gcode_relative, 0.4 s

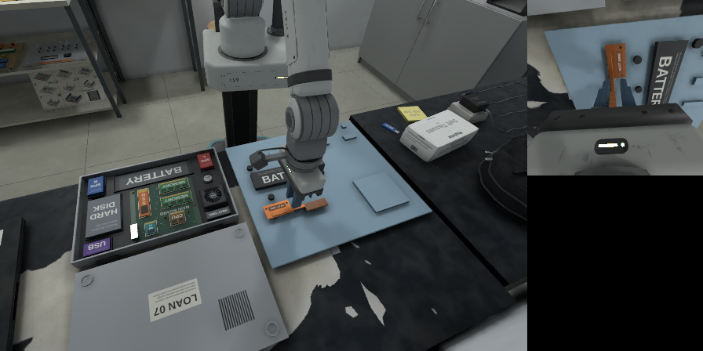R 620 47 61, 0 0 -100, -98 -19 1, 19. Base. Camera 942 -93 536, -64 13 -76, 17 99 3

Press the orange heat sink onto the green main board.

G91 G1 X2.6 Y8.0 Z-8.7
